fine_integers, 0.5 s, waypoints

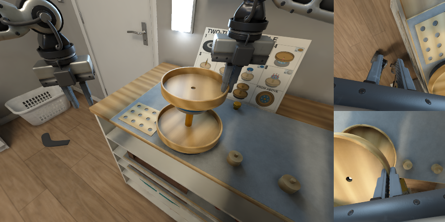R 442 -178 221, 0 0 -100, -23 -97 0, 4. L 460 220 171, 0 0 -100, 30 -95 0, 27. Base. Camera 124 -4 422, 75 -4 -66, -5 -100 0
44162,-17766,22050,31195,-3618,-17,382,45980,21993,17119,31052,4767,0,2665,0,0,0

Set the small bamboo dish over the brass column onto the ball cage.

44061,-17770,21116,31236,-3621,1,41,45971,21993,17120,31051,4747,29,2666,-1,-2,3
